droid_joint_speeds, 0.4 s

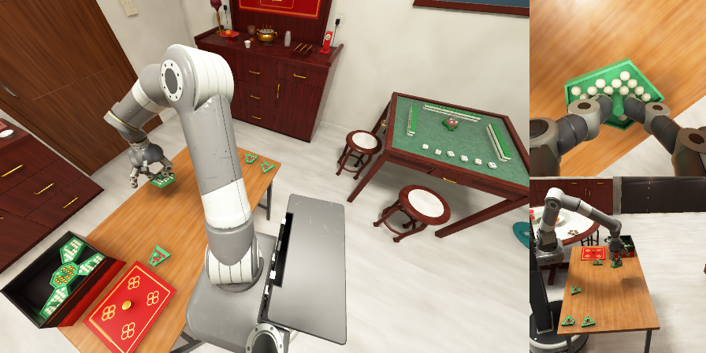R joints 73 31 53 106 -42 62 -59, 521 -255 198, 8 5 -100, 84 53 9, 7, tips 0 -16 176, 30 95 176, 0 14 178, -30 96 176. Torso joints 751. Base. Head -76 53. Camera -42 85 812, 15 -58 -80, -97 -25 0

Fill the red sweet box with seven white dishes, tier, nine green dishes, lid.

[-0.56, 0.04, 0.01, -0.05, -0.10, 0.01, 0.59, 1.00, 0.000, 0.000, 0.000, 0.000, 0.000, 0.000, 0.000, 0.000, 0.000, 0.000, 0.000, 0.000, 0.000, 0.000, 0.000, 0.000, 0.00, 0.00]
